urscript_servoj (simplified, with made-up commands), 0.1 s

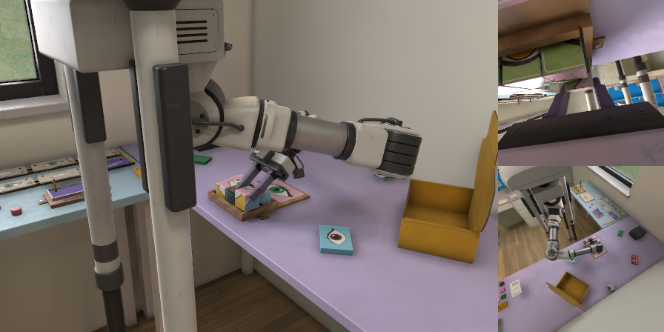R joints 36 78 -103 112 125 -95 76, 473 159 63, -80 0 -61, 0 -100 0, 43. Torso joints 617. Base. Camera -103 -607 521, 56 74 -38, 80 -60 1
servoj([0.6341, 1.3689, -1.8052, 1.9489, 2.1892, -1.6586, 1.3300])
rq_move(154)
set_torso([0.617])
set_base([0.000, 0.000, 0.0000])

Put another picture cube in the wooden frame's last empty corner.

servoj([0.6372, 1.3544, -1.8255, 1.9387, 2.1615, -1.6523, 1.3147])
rq_move(162)
set_torso([0.616])
set_base([0.000, 0.000, -0.0002])
